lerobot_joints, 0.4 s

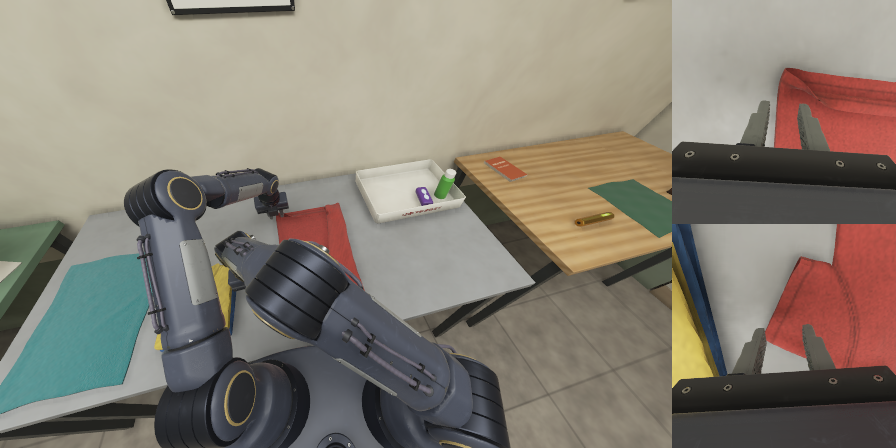R joints -72 71 -25 77 16 54 32, 334 230 53, 0 -1 -100, 27 -96 1, 40. L joints 5 53 7 72 -43 45 39, 645 238 51, 27 7 -96, 26 -96 0, 31. Torso joints 499. Base. Head 0 50. Camera 50 3 708, 64 0 -77, 0 -100 0
{"right_j1.pos": -71.8, "right_j2.pos": 70.6, "right_j3.pos": -25.2, "right_j4.pos": 76.6, "right_j5.pos": 16.3, "right_j6.pos": 54.4, "right_j7.pos": 31.6, "right_grip.pos": 36, "left_j1.pos": 5.4, "left_j2.pos": 53.1, "left_j3.pos": 7.2, "left_j4.pos": 72.5, "left_j5.pos": -42.6, "left_j6.pos": 45.1, "left_j7.pos": 39.0, "left_grip.pos": 28, "t1.pos": 498.8, "forward.pos": 0.0, "left.pos": 0.0, "turn_left.pos": 0.0, "pan.pos": 0.1, "tilt.pos": 50.0}

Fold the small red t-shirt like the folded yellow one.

{"right_j1.pos": -72.0, "right_j2.pos": 71.4, "right_j3.pos": -25.0, "right_j4.pos": 75.2, "right_j5.pos": 16.6, "right_j6.pos": 54.7, "right_j7.pos": 32.1, "right_grip.pos": 36, "left_j1.pos": 5.4, "left_j2.pos": 53.2, "left_j3.pos": 7.2, "left_j4.pos": 72.5, "left_j5.pos": -42.6, "left_j6.pos": 44.9, "left_j7.pos": 39.0, "left_grip.pos": 28, "t1.pos": 499.0, "forward.pos": 0.0, "left.pos": 0.1, "turn_left.pos": 0.0, "pan.pos": 0.1, "tilt.pos": 49.8}
